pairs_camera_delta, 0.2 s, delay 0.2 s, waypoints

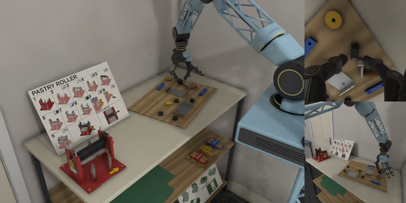R 176 -147 1768, 5 85 53, 95 -20 23, 33, tips 0 -29 176, 30 122 159, 0 27 178, -30 124 157. Camera 1707, -1 -85 -52

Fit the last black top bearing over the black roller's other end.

position x=+0 y=+11 z=+7 rotation rx=+0.3 ry=-0.3 rz=-0.1 grip=-11 thumb thumb_x=+0 thumb_y=+5 thumb_z=+0 index index_x=+0 index_y=+2 index_z=-2 middle middle_x=+0 middle_y=-5 middle_z=+0 ring ring_x=+0 ring_y=+0 ring_z=+0
